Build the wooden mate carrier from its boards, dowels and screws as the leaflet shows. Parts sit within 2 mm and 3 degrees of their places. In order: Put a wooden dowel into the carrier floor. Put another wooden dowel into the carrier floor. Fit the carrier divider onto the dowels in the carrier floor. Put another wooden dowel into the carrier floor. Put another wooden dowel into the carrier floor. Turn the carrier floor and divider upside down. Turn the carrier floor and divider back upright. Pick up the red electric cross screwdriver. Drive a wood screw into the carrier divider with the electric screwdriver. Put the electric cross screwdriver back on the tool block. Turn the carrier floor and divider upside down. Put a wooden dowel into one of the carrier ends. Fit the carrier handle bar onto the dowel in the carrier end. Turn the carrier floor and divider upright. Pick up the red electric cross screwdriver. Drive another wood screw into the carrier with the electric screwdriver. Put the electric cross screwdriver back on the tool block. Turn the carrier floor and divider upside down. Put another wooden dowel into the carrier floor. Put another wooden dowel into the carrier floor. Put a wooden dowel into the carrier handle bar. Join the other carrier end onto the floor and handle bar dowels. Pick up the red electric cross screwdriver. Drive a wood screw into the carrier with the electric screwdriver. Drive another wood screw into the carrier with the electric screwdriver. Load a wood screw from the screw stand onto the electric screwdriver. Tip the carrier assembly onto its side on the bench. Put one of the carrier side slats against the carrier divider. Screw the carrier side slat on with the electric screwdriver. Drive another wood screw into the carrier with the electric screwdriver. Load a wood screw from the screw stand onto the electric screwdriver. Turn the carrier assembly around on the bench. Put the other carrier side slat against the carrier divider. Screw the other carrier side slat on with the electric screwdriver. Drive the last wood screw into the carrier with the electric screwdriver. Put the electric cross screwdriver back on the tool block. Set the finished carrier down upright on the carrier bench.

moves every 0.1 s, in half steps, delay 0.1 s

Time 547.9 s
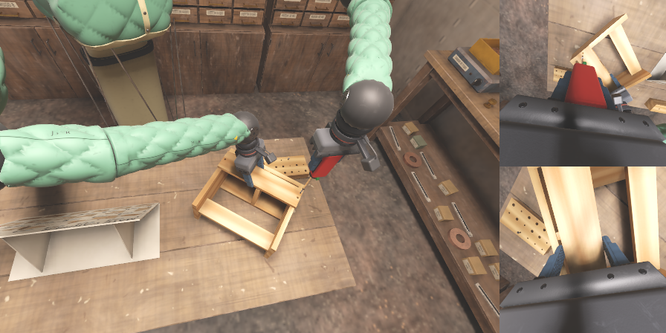C559 R528681347530594484453500412069e411579297 L562631330500600500402500482042e588574454

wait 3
R496500503498498498500
R494504503
R494508501
R496510501
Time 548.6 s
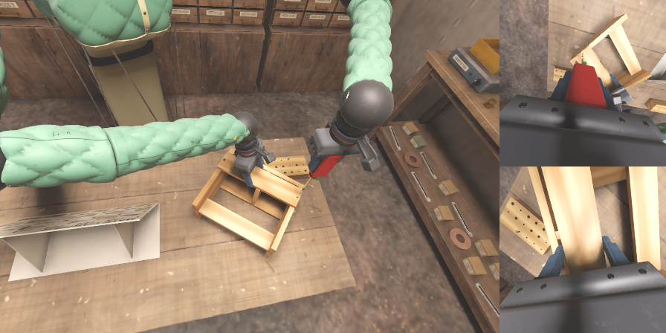C559 R528683347531594484454500411069e411580297 L562631330500600500402500482042e588574454

R498512500
R496514501
R496516501
hold
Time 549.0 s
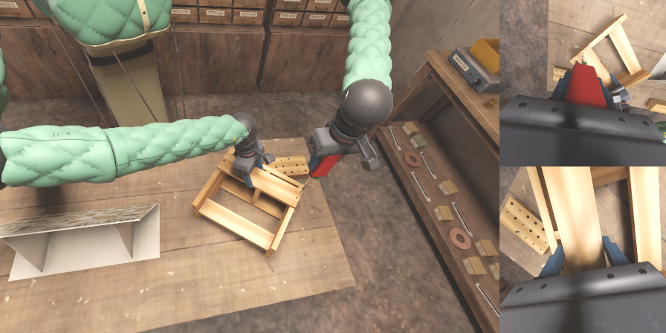C559 R528683347531594484454500411069e411581297 L562630330500600500402500482042e588574454

hold
hold
hold
hold
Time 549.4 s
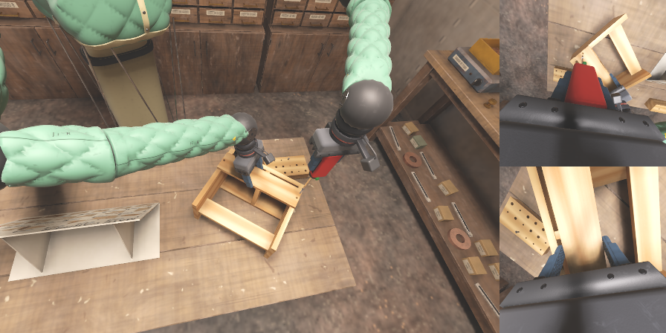C559 R528683347532593484454500411069e411581297 L562631330500600500402500482042e588574454

hold
hold
hold
L498508498
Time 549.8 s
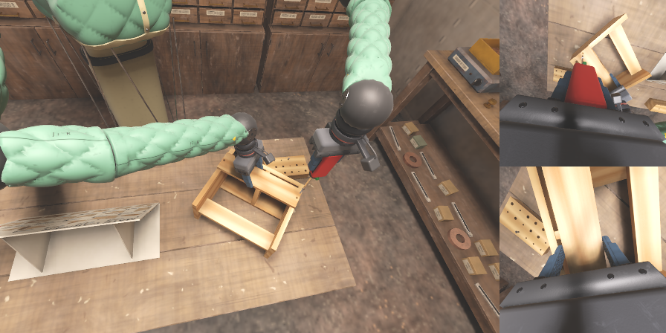C559 R528683347532593483454500411069e411581297 L562631330500600500402500482042e588574454

L498520498
L496528499
L498524498
L498522500
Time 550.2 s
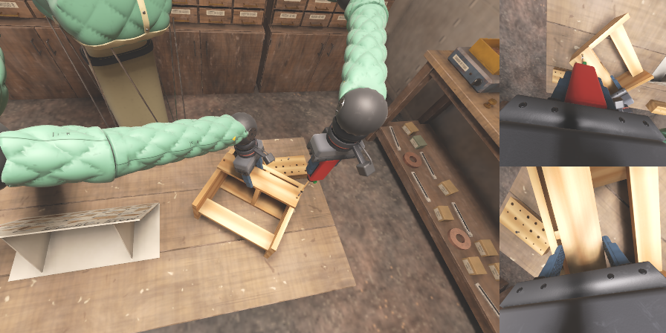C559 R528683347532593483454500411069e411581297 L562636329500600500402500482042e587577453

L498520500
L496512501
hold
hold
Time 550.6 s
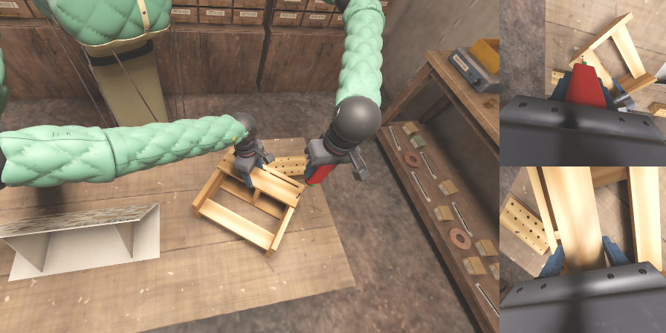C559 R528683347532593483454500411069e411581297 L562640329500600500402500482042e587579453

hold
L496502501
L498510500
L498514500
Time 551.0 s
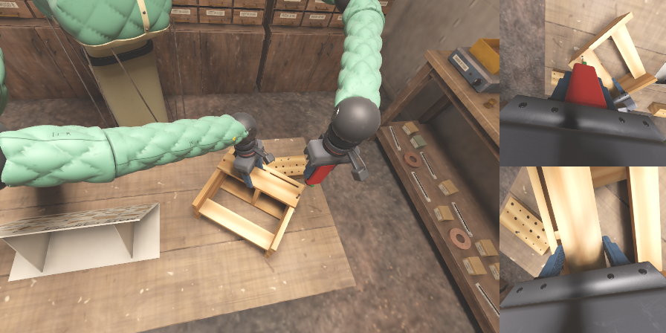C559 R528683347532593483454500411069e411581297 L562641329500600500402500482042e587579453

L498512500
L496510501
hold
L496512501
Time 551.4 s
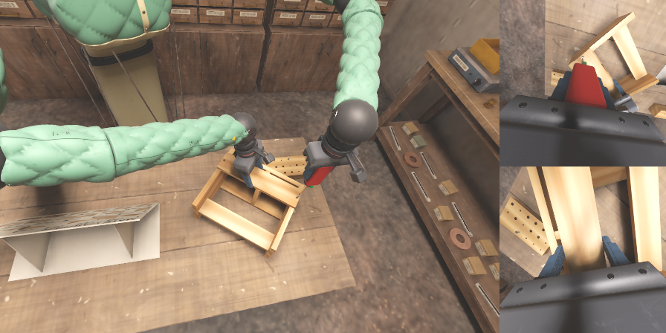C559 R528683347532593483454500411069e411581297 L562642329500600500402500482042e587580453

hold
L498514500
hold
L496514501
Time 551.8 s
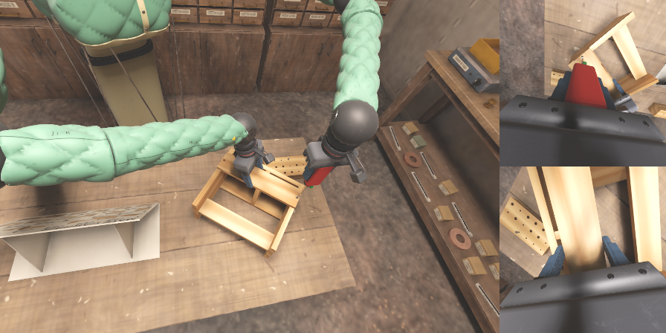C559 R528683347532593483454500411069e411581297 L562642329500600500402500482042e587580453

L496514501
L496514501
hold
L496512501500502500500
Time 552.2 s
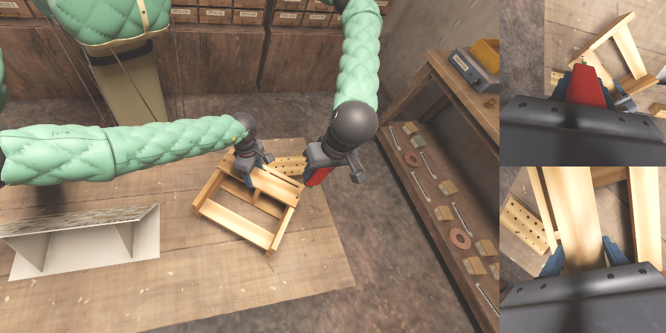C559 R528683347532593483454500411069e411581297 L562643329500600500402500482042e587580453

hold
hold
hold
hold
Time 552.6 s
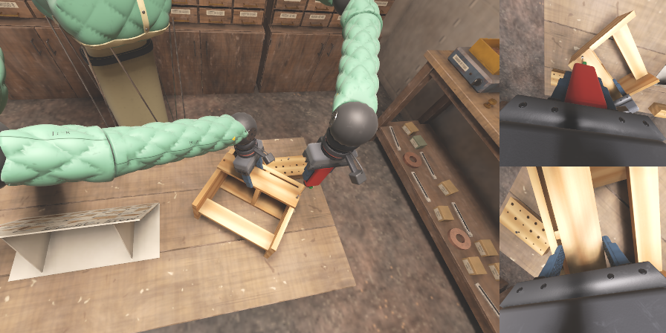C559 R528683347532593483454500411069e411581297 L562643329500600501402500482042e587580453

hold
hold
L496514503
L496518501
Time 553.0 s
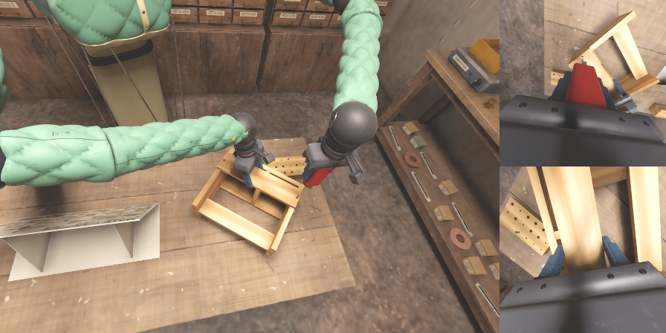C559 R528683347532593483454500411069e411581297 L562643329500600501402500482042e587580453

L496524501
L498526500
L498528502
hold
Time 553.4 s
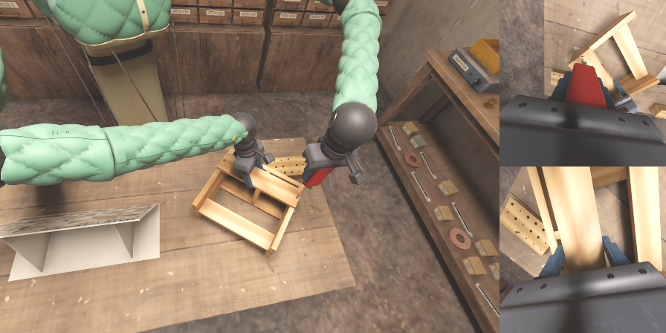C559 R528683347532593483454500411069e411581297 L562643329500600501402500482042e586580453

L496528503
L496528501
L496528501
hold
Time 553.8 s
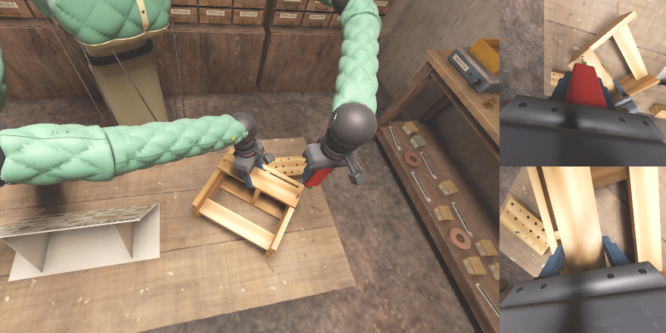C559 R528683347532593483454500411069e411581297 L562644329500600501402500482042e586581452

L496528503
hold
L496528503
hold
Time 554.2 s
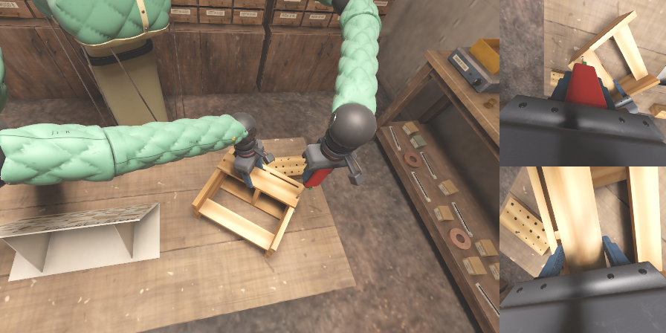C559 R528683347532593483454500411069e411581297 L562644329500600501402500482042e586581452

hold
L496528501
hold
L496528503
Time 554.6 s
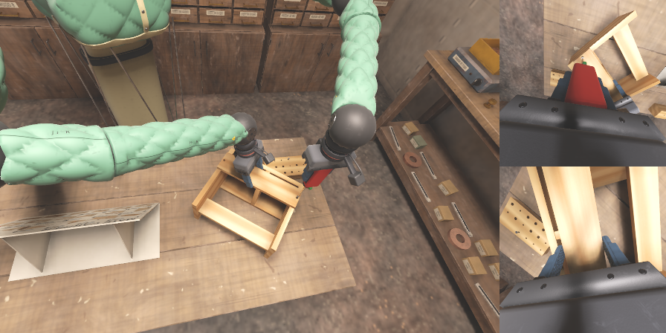C559 R528683347532593483454500411069e411581297 L562644329500600501402500481042e586581452

hold
hold
L496528503
hold
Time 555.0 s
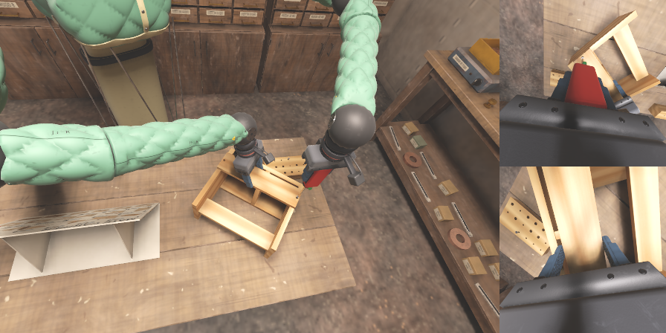C559 R528683347532593483454500411069e411581297 L562645329500600501402500481042e586581452

hold
L496528501
hold
hold
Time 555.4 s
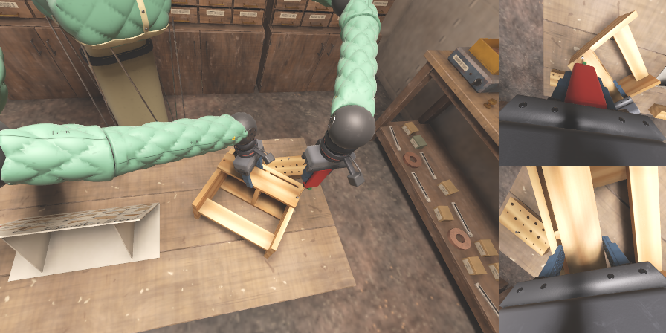C559 R528683347532593483454500411069e411581297 L562645329500600501402500481042e586581452

L496528503
hold
hold
L496528503
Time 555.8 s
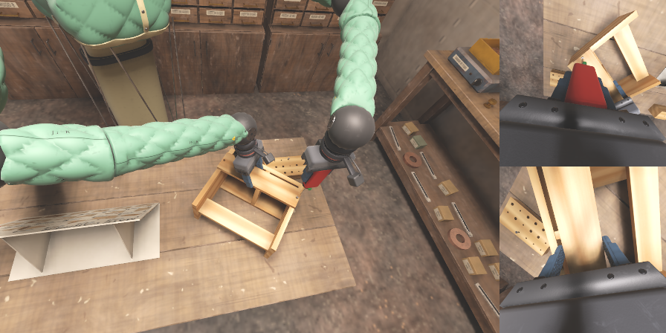C559 R528683347532593483454500411069e411581297 L562645329500600501402500481042e586581452

hold
hold
L496528501
hold
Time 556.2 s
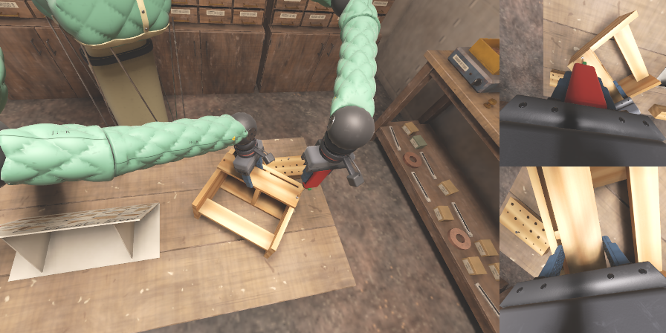C559 R528683347532593483454500411069e411581297 L562646329500600501402500481042e586582452

L496528503
hold
L496528503
hold
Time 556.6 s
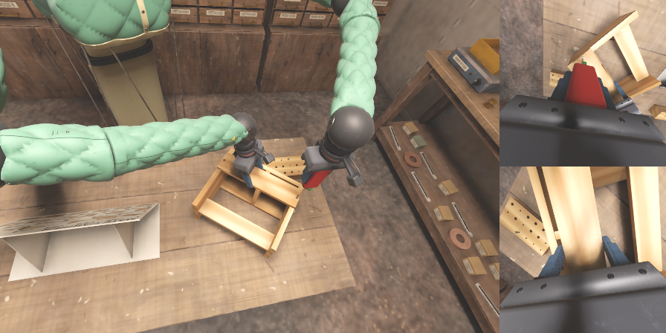C559 R528683347532593483454500411069e411581297 L562646329500600501402500481042e586582452

hold
L496528503
hold
L496528503
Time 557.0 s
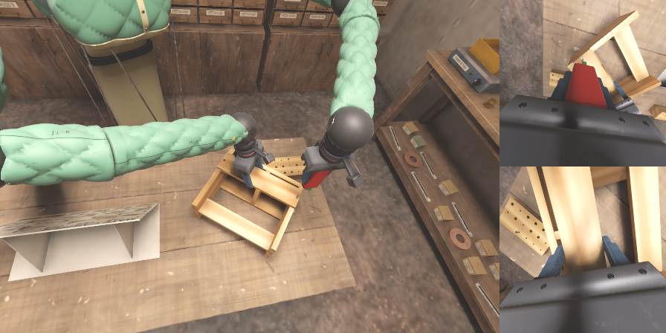C559 R528683347532593483454500411069e411581297 L562646329500600501402500481042e586582452

hold
L496528501
hold
L496528503
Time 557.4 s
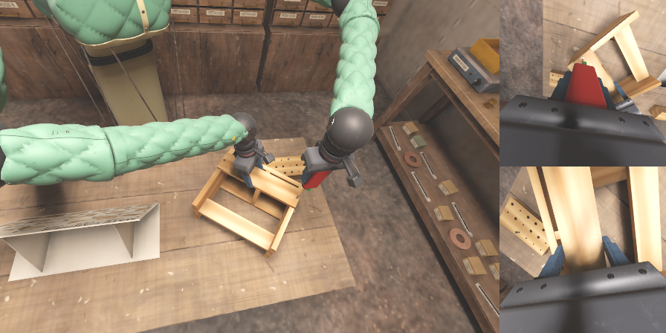C559 R528683347532593483454500411069e411581297 L562647329500600501402500481042e586582452

L496528503
hold
L496528503
hold
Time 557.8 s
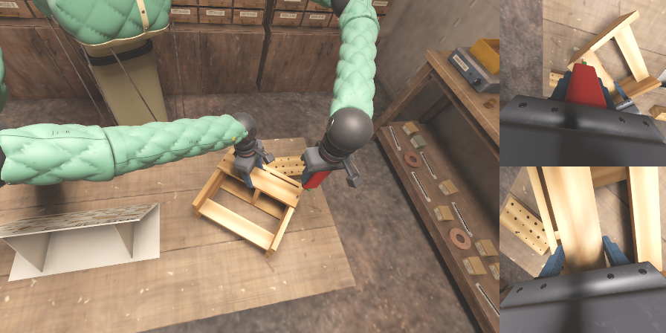C559 R528683347532593483454500411069e411581297 L562647329500600501402500481042e586582452

L496528503
L496530501
hold
hold
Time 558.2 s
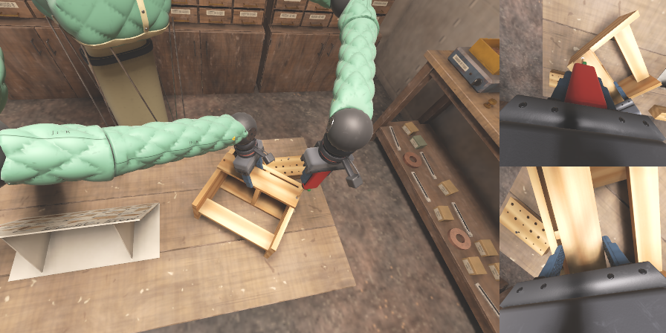C559 R528683347532593483454500411069e411581297 L562647329500600501402500481042e586582452

L496530503
hold
hold
L496530503
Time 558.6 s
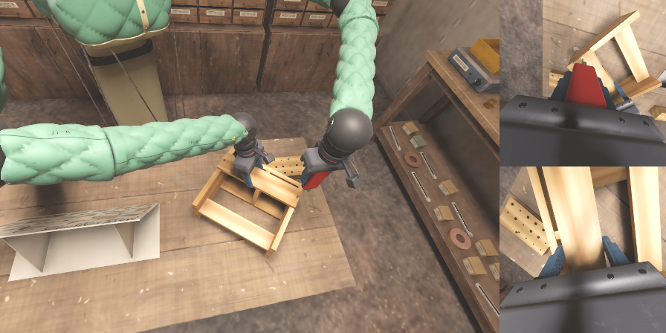C559 R528683347532593483454500411069e411581297 L562648329500600501402500480042e586582452

Le497508492
hold
hold
hold
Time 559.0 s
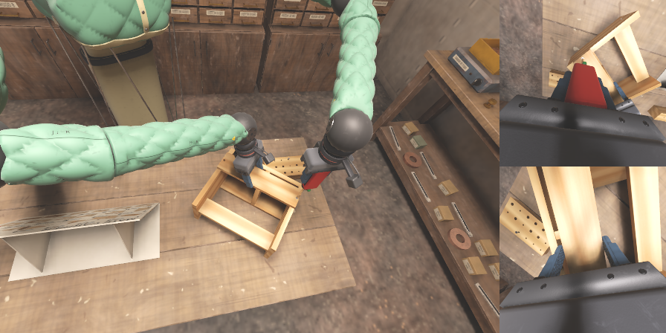C559 R528683347532593483454500411069e411582297 L562648329500600501402500480042e586581452

L496530503
hold
hold
R496506501
R496498501500500502521
R496496501
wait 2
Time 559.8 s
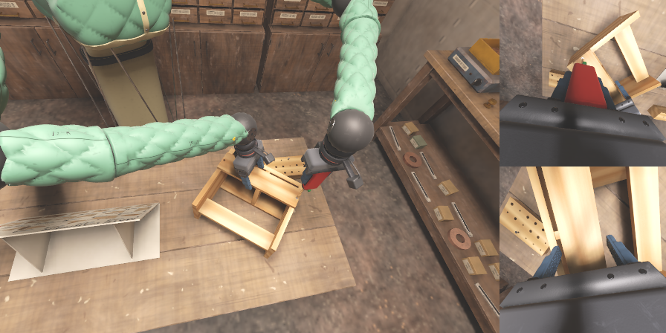C559 R528683347531593483454500411090e411581297 L562648329499600501402500480042e586581452

R496494501 L494526503
R492484503 L496498503
R487466506 L497464505
R477436509 L498438512
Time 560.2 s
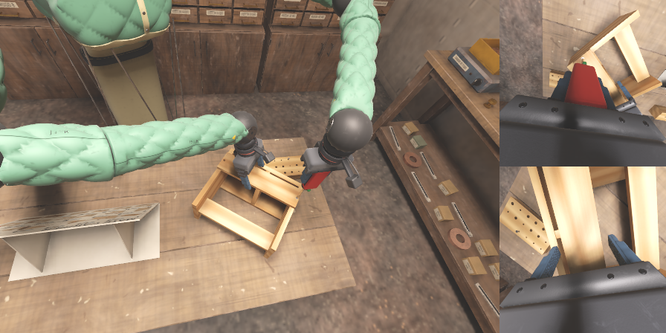C559 R527680347531594483453500411090e410579297 L562646329499600501402500482042e587580453

R469410511499498496460 L496428529
R470396502501494482460 L498448565
R476406491501490465460 L502478597
R488426473500482447460 L508508618
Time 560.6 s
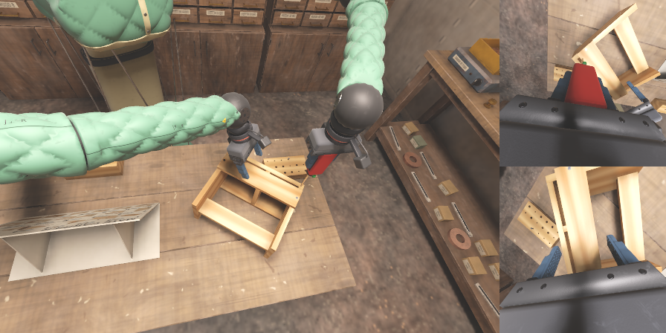C559 R522661348543589485457505410065e398571291 L563636340500600500402500483042e590576465

R500446462500472433476 L513528627
R505468453501462427500 L514544631
R505480451498454430500 L513552627e504508611
R499494454493446438500 L512558618
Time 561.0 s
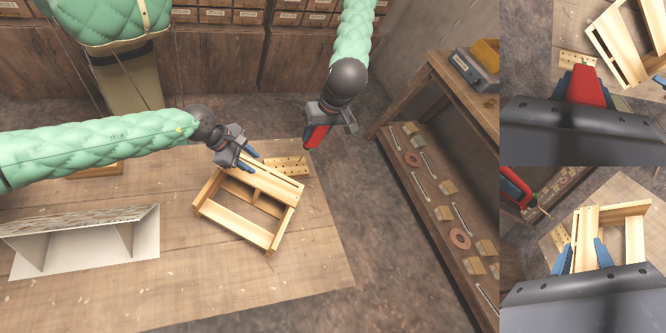C559 R523652340580560501487519403041e369584288 L566644367500600500402500482042e592577490

R497504454490440447500 L510564608
R496514458488434457500 L507570584
R494524460485432466500 L504568552
R492536461481428479500 L502558524
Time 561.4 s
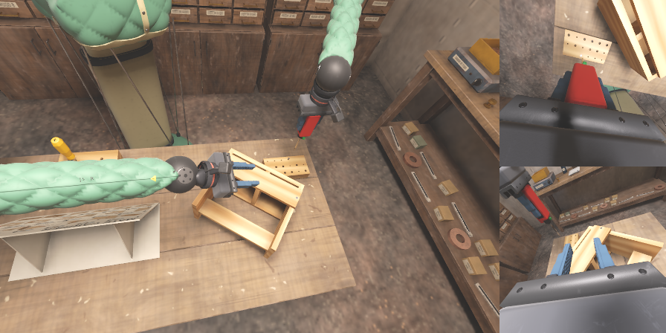C559 R523654331587535535535508406041e362583287 L567658384500600500402500483042e591580506

R490550459479424493500 L499544508
R490558463475426506500 L498520500
R492572471472430516500 L496504501
R498582488475442524500
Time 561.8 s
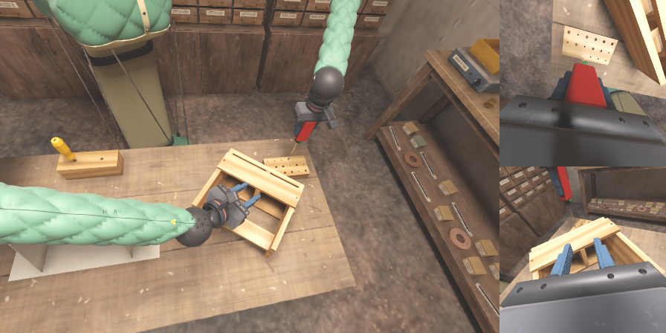C559 R522667324560543567576496435041e384569288 L568665385500600501402500482042e591582507

R507588505478454526500e641512537
R516584526484474517500e611542536
R520570539493490507500e577552531
R520546541e552546525
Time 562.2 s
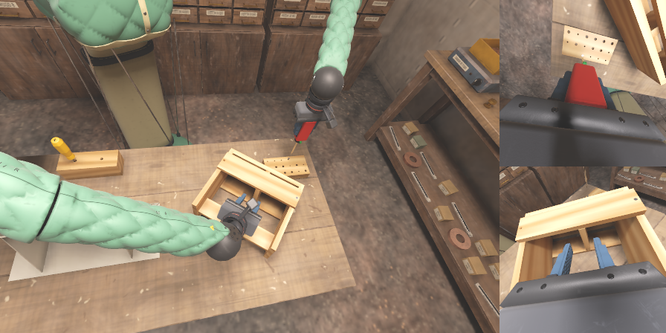C559 R525683328538557573589499454041e405571293 L568665385500600500402500483042e591582507

R513530530
R507512517
R501504508
hold
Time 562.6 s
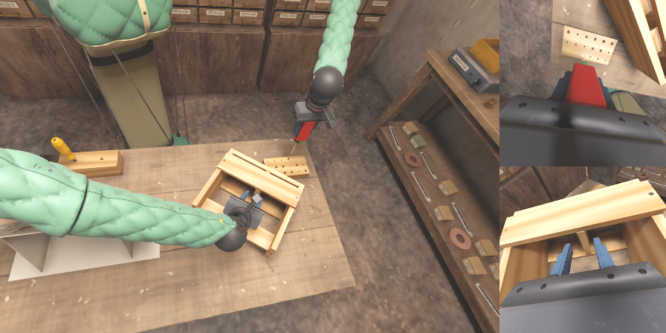C559 R528687332538557573589500454041e408575295 L568665385500600500402500482042e591582507

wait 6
R496496501
hold
hold
hold
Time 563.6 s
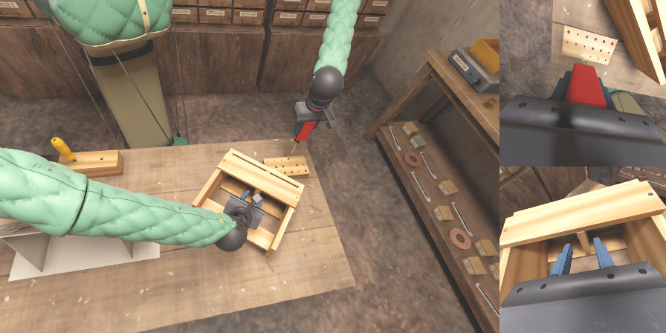C559 R528687332538557573589500454041e407575295 L568665385500600500402500482042e591582507

R507512519
R516526536
R521534547
R523532545
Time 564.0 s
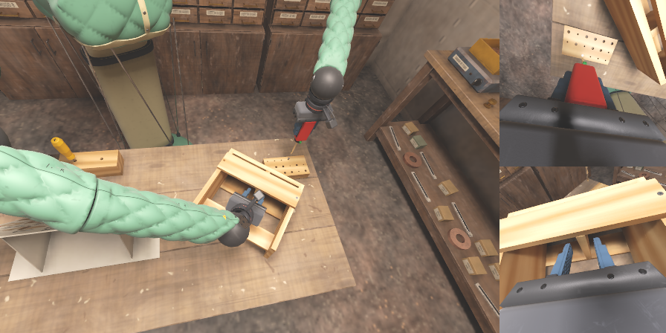C559 R531692337538557573589500454041e411579297 L568665385500600500402500482042e591582507

R521532545
R518528542e547534527
R510518529e534526521
R501504510
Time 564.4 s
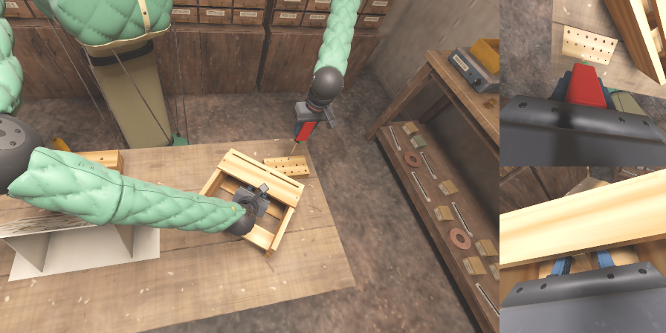C559 R535698345538557573589500454041e417583300 L568665385500600500402500482042e591582506

hold
L496494501
R498496500498500502460
hold
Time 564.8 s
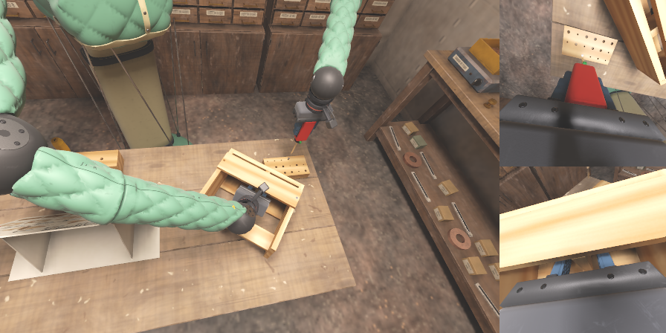C559 R535698345538557573589500454041e417583300 L568665385500600500402500482042e591582507

R498496500500500500500
R496498501
hold
hold
hold
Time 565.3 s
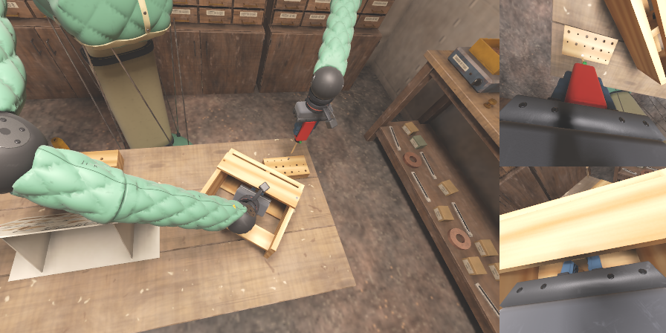C559 R535698345538557572589500454016e417583300 L568665385500600500402500482042e591582507

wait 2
L496514503
L496532503
L496536503
L498524500e499512482
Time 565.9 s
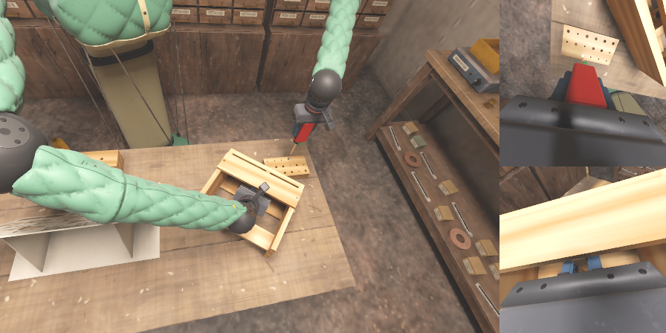C559 R535698345538557572589500454016e417583300 L568670385500600501402500482042e590584506

L496512501e501502482
Le500506488
hold
hold
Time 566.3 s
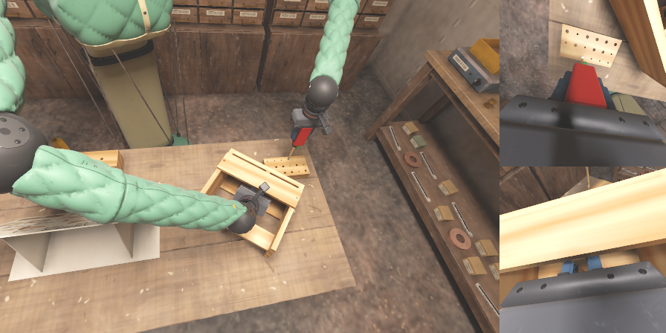C559 R535698345538557572589500453016e417583300 L568673385500600500402500482042e590585506

L498498500
L498500498
L498502498
L498502500
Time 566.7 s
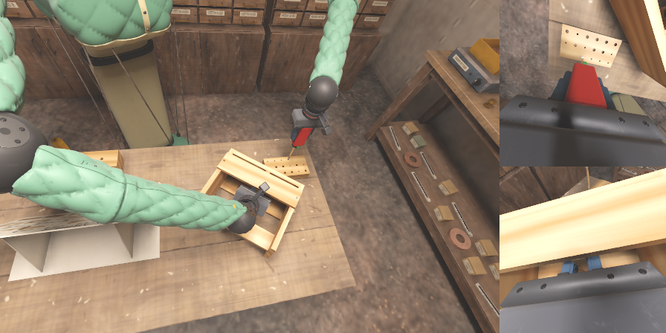C559 R535698345538558572589500453016e417583300 L568674385500600500402500482042e590585505

L496502501
L496502501
L496504501
L498506500
